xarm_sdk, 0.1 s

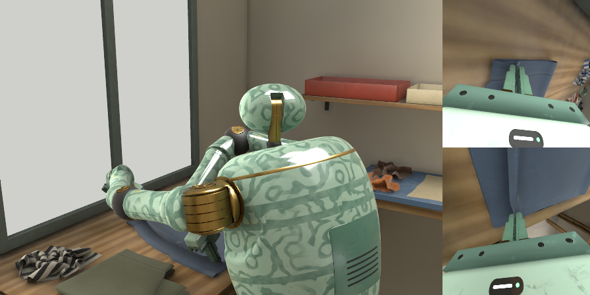R 328 67 41, -2 -41 -91, 31 -87 39, 2. L 773 59 30, 31 -45 -84, 14 -85 51, 6. Base. Camera -634 853 685, 74 -63 -25, -65 -76 -1
right.set_servo_cartesian([327.7, 66.7, 41.4, 157.0, 8.3, 16.2])
right.set_gripper_position(19)
left.set_servo_cartesian([773.2, 59.5, 29.9, 148.5, -11.4, 16.1])
left.set_gripper_position(49)
base.move(0.0, 0.0, 0.0)

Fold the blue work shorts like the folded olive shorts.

right.set_servo_cartesian([324.0, 80.1, 31.9, 157.0, 8.4, 16.2])
right.set_gripper_position(9)
left.set_servo_cartesian([772.1, 63.7, 28.0, 148.6, -11.4, 16.1])
left.set_gripper_position(31)
base.move(0.0, 0.2, 0.0)
